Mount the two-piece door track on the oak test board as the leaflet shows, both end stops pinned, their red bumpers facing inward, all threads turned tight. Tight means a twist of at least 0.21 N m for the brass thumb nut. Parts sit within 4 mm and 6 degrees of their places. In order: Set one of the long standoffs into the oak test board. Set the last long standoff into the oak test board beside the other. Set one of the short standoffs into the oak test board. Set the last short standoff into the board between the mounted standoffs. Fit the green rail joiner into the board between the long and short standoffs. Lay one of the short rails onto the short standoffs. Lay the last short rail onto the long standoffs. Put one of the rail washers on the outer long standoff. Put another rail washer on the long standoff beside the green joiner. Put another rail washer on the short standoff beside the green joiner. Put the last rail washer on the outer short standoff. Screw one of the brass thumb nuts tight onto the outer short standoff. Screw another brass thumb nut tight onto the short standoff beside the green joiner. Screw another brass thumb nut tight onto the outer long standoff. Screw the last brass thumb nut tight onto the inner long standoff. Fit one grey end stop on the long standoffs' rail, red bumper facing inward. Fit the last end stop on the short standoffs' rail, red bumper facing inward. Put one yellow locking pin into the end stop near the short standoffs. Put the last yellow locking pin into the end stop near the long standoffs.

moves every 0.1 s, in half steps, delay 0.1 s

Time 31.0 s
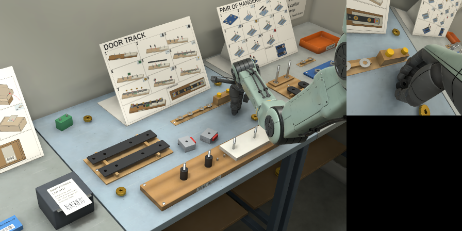C535 R569740602500600500525500597018t520536649i531572650m508573650r487549580e582675487

Rt500503499i499498499m500498499
Rt501511497i499496498m500496498r500500498
Rt502518494i498493497m499493496r500500496
Rt502519494i499491497m499492496
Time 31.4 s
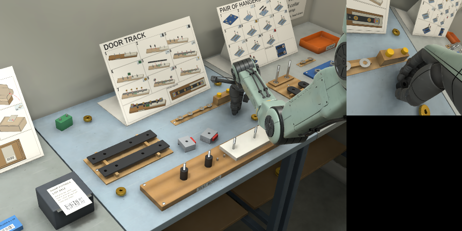C535 R569740602500600500525500597015t520537648i531571650m508572650r487549578e582675487

R500498500t502519494i498490497m499491496r500500496
R500486498r500500497
R501470494500498500500r500500497
R504454480500494500500r500501497
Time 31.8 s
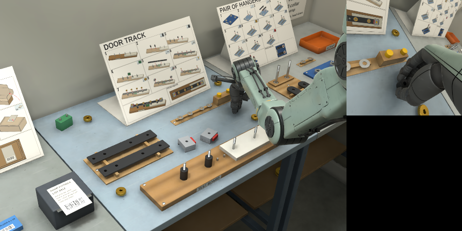C535 R569737602500600500524500597014t520538648i531571650m508572649r487549573e582676486

R507442463500488500500
R510444443500484500500r500501497
R513454429498480500500
R513462419498476500500r500501497
